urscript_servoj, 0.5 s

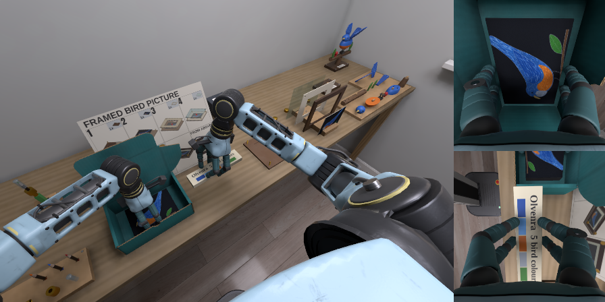R joints 26 39 -22 106 65 -102 33, 455 -211 152, 0 32 -95, 100 1 0, 26, tips 19 -22 129, 19 20 129, -19 27 131, -19 -28 131. L joints 67 9 -92 66 71 -76 60, 496 8 38, 0 0 -100, -100 -1 0, 109, tips 19 62 133, 19 -62 133, -19 -62 133, -19 62 132. Torso joints 761. Base. Head -34 49. Camera 119 -46 659, 54 -37 -75, -56 -83 0
servoj([0.4522, 0.6872, -0.3782, 1.8470, 1.1359, -1.7856, 0.5799]) # right
rq_move(196) # right
set_thumb([0.019, -0.022, 0.129]) # right
set_index([0.019, 0.020, 0.129]) # right
set_middle([-0.019, 0.027, 0.131]) # right
set_ring([-0.019, -0.028, 0.131]) # right
servoj([1.1707, 0.1497, -1.6046, 1.1466, 1.2398, -1.3256, 1.0551]) # left
rq_move(7) # left
set_thumb([0.019, 0.062, 0.133]) # left
set_index([0.019, -0.062, 0.133]) # left
set_middle([-0.019, -0.062, 0.133]) # left
set_ring([-0.019, 0.062, 0.132]) # left
set_torso([0.761])
set_base([0.000, 0.000, 0.0000])
set_head([-0.5996, 0.8514])

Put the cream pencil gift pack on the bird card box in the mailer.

rq_move(230) # right
set_thumb([0.019, -0.016, 0.128]) # right
set_index([0.019, 0.008, 0.125]) # right
set_middle([-0.019, 0.009, 0.126]) # right
set_ring([-0.019, -0.008, 0.125]) # right
servoj([1.2386, 0.1974, -1.5516, 1.2666, 1.2711, -1.4285, 1.0981]) # left
rq_move(0) # left
set_thumb([0.019, 0.064, 0.132]) # left
set_index([0.019, -0.064, 0.132]) # left
set_middle([-0.019, -0.064, 0.132]) # left
set_ring([-0.019, 0.063, 0.132]) # left
